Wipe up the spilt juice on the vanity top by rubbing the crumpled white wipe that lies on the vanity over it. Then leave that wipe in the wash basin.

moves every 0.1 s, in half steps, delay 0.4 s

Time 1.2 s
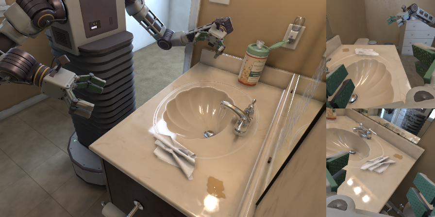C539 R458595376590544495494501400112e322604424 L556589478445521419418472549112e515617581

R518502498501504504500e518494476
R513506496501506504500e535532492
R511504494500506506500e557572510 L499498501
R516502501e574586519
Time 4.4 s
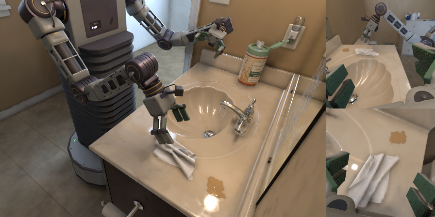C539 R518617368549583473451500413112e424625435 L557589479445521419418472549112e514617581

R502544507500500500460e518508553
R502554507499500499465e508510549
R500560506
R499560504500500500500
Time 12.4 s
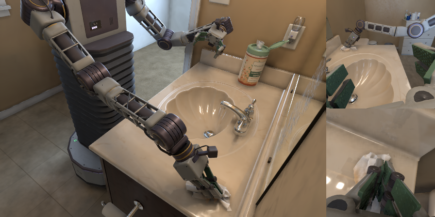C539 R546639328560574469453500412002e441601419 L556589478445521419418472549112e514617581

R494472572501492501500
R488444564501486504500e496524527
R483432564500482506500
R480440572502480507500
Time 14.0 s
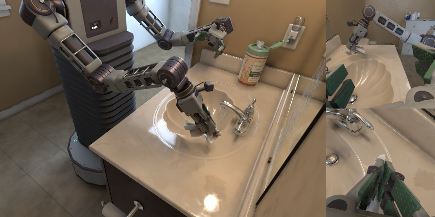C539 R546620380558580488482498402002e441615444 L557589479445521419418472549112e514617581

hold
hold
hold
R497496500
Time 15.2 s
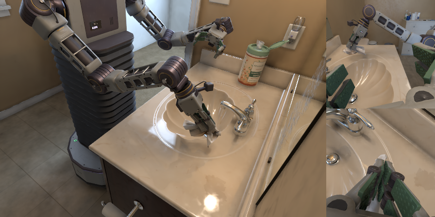C539 R546620380558580488482498402002e441615444 L557589479445521419418472549112e514617581

R499498547500494503500
R501504579500492503500e493514530
R502514599501488504500e481524520
R503526603501488504500e476526516
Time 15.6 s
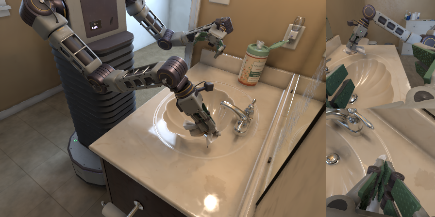C539 R546620382558581489483498401002e441615445 L557589479445521419418472549112e514617581

R503542598501488504500e470526508
R504558590501486504500e472524512
R504570579501486504500e472522509
R504580568501486504500e476520510
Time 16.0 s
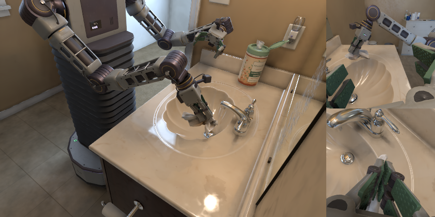C539 R547623401556582493490498401002e437620450 L557589479445521419418472549112e514618581

R502588555501486504500e475518500
R502598544503488506500e479514496
R502598532501488504500e484510499
R500588523501488504500e490504502
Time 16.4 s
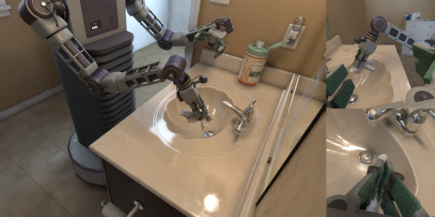C539 R549638418554584498500498400002e431626453 L557589479445521419418472549112e514617581

R499572513501490501500e497502500
R499554507501494501500e500500497
R497538503501496501500
R499516501
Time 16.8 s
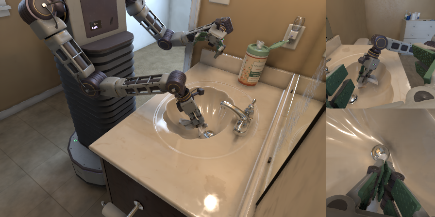C539 R550658426551586504509499400002e427629454 L557589479445521419418472549112e514618581

R497504500
hold
hold
hold
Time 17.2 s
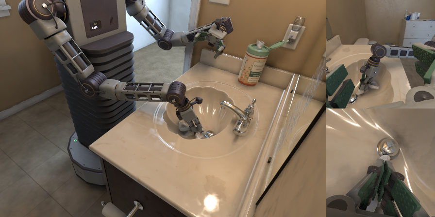C539 R550668427549587507513500401002e426629454 L557589479445521419418472549112e514618581

R499496499500500500540
R499496499500500500540
R497496500500500500540
R497496500499500499534
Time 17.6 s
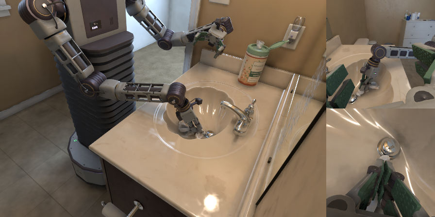C539 R550668427550587507513500401002e426629454 L557589479445521419418472549112e514618581

hold
R497496500500500500500
R497492500500500500506
R496474501
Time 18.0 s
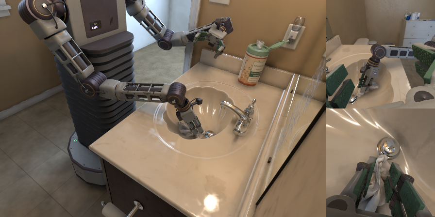C539 R550668427550587506513500401045e426629454 L557589479445521419418472549112e514618581

R492450503500500500510
R484422502
R476402499500500500513
R469392498e505494489
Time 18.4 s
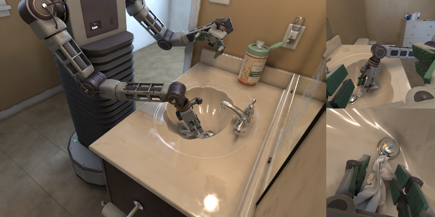C539 R550666427550587506512500401051e426629454 L557589479445521419418472549112e514618581

R465394496500498500514e507492484
R459396494e508492486
R452398492501500501515e510492487
R446400492e510492487
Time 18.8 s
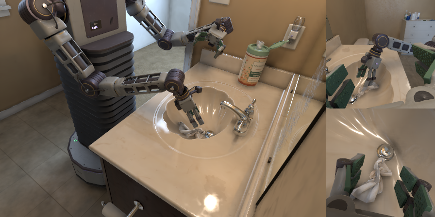C539 R546647427550586506512500401072e426629454 L557589479445521419418472549112e514618581

R445404491501500501509e511490486
R453422491
R465446494
R479472496
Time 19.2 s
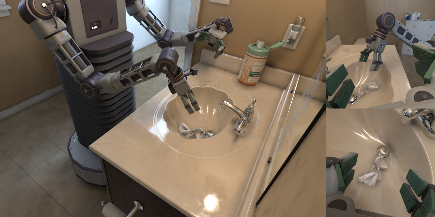C539 R536626426550586506512500401094e427628451 L557589479445521419418472549112e514617581

R491488497
hold
hold
hold
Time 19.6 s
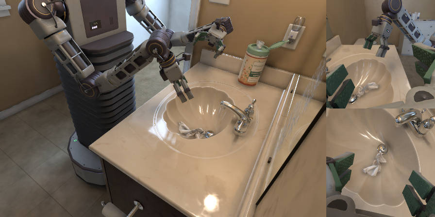C539 R529614425550587506512500401099e428627450 L557589479445521419418472549112e514617581

hold
hold
hold
R497498500
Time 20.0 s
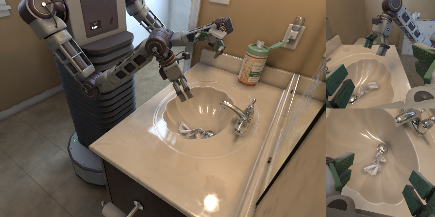C539 R529614424549587506513500401099e428627450 L557589479445521419418472549112e514617581

hold
hold
hold
hold
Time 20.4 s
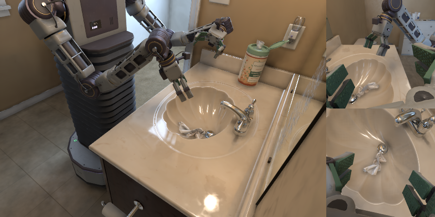C539 R529614424549587506513500401099e428627450 L557589479445521419418472549112e514617581

hold
hold
hold
hold
